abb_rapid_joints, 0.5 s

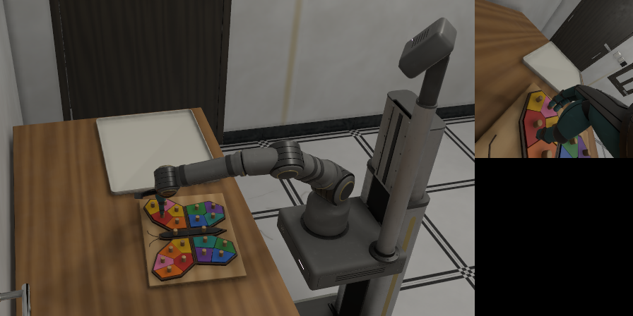R joints -26 46 -43 75 -11 70 97, 541 -122 871, 0 -5 -100, -19 -98 5, 44, tips 13 11 105, 20 67 106, 5 67 106. Torso joints 445. Base. Camera 809 1239 2053, -28 -76 -59, -95 29 6
MoveAbsJ [-25.8,46.3,-42.6,74.6,-10.9,70.4,97.4], vmax, fine, tool0;
g_MoveTo 43.8;
Set_thumb [12.7,10.7,104.9];
Set_index [20.3,66.9,105.9];
Set_middle [5.4,67.3,105.9];
Set_torso [444.9];
Set_base [0.0,0.0,0.0];

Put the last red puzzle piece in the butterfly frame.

MoveAbsJ [-38.7,21.5,-48.5,93.3,-24.1,67.1,89.9], vmax, fine, tool0;
g_MoveTo 50.7;
Set_thumb [12.8,7.2,104.8];
Set_index [19.7,70.9,105.7];
Set_middle [5.4,70.9,105.8];
Set_base [0.0,0.1,0.0];
